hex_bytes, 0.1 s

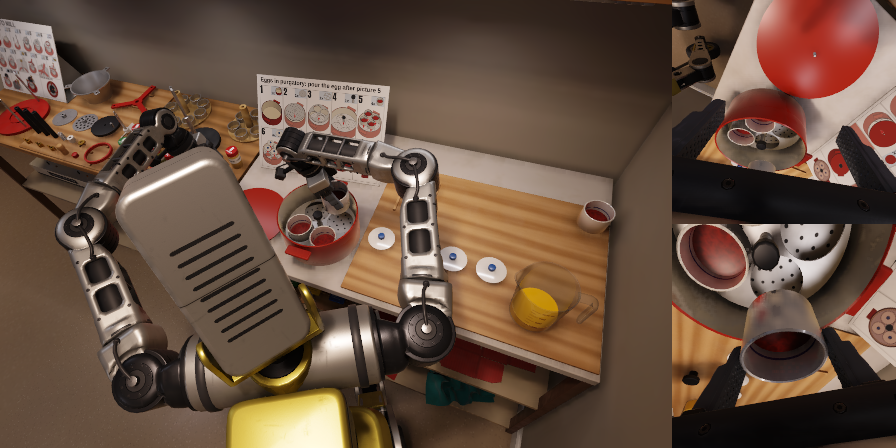R -96 796 669, 34 94 7, -20 0 98, 73. L -392 734 686, 32 95 -2, 5 0 100, 110. Base. Camera 964, -9 81 58, 99 12 0

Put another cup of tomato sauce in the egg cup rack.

8488018DB8008008006CC800800800800800800000800800800
